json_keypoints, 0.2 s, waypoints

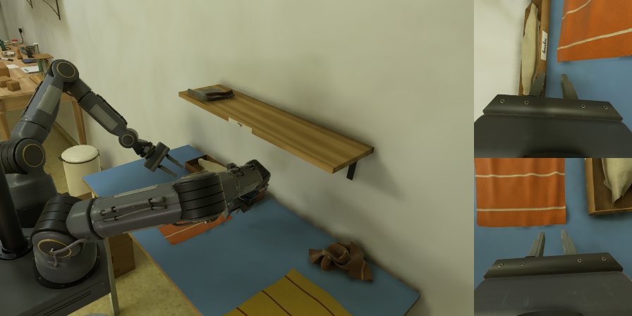R 558 -220 66, 3 45 -89, 100 0 4, 33. L 566 126 60, 61 -53 -59, -69 1 -72, 33. Base. Camera -74 -911 784, 60 64 -48, 75 -66 6
{"right": {"points": [553.9, -273.7, 173.3, 531.3, -219.7, 65.3, 584.0, -219.6, 67.2]}, "left": {"points": [493.4, 189.4, 130.3, 548.0, 125.8, 40.6, 584.5, 125.2, 78.6]}, "base": [0.0, 0.0, 0.000]}

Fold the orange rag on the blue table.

{"right": {"points": [546.3, -267.3, 178.8, 521.8, -220.1, 67.8, 577.0, -219.9, 69.4]}, "left": {"points": [493.6, 179.1, 148.8, 535.5, 124.3, 46.8, 579.1, 122.6, 80.6]}}
